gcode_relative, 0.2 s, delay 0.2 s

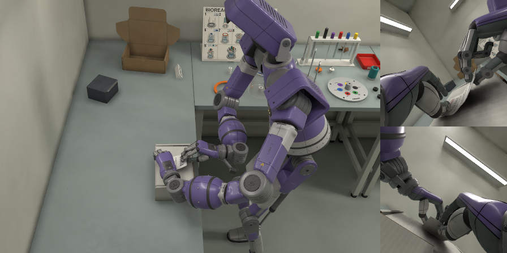R 398 102 915, 84 -6 -53, 53 -4 85, 0, tips 15 41 124, 23 52 124, 7 52 125, -10 43 56. L 484 95 901, 17 -68 -72, -17 70 -70, 12, tips 16 -37 122, 21 -64 125, 4 -64 126, -12 -65 122. Base. Camera 579 1244 2137, -13 -73 -67, -99 13 4

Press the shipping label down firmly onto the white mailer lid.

T1 M100 (thumb) -0.1 -2.7 0.5
T1 M100 (index) 0.0 2.6 0.3
T1 M100 (middle) -0.1 2.0 0.6
T2 G91 G1 X0.0 Y0.0 Z0.0 A0.0 B0.0 C0.0 S25.4
T2 M100 (thumb) -0.2 4.5 0.6
